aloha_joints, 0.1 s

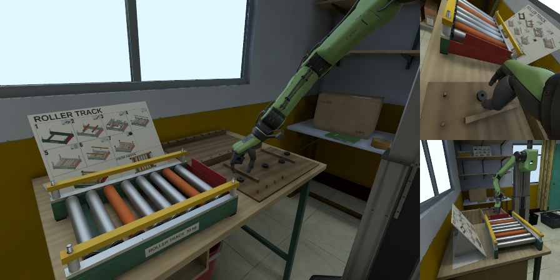R joints -36 44 85 -26 70, 248 -495 58, 0 0 -100, 81 -59 0, 26, tips 15 19 124, 16 75 126, 6 44 74, -10 40 66. Torso joints 921. Base. Camera 861 -43 445, -65 -68 -34, -73 69 4
[-0.623, 0.771, 1.479, -0.446, 1.224, 0.27, 0.015, 0.019, 0.124, 0.016, 0.075, 0.126, 0.006, 0.044, 0.074, -0.010, 0.040, 0.066, 0.921, 0.000, 0.000, 0.000]

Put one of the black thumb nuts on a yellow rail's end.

[-0.622, 0.770, 1.474, -0.439, 1.218, 0.27, 0.015, 0.018, 0.124, 0.015, 0.076, 0.126, 0.006, 0.044, 0.074, -0.010, 0.040, 0.066, 0.921, 0.000, 0.000, 0.000]
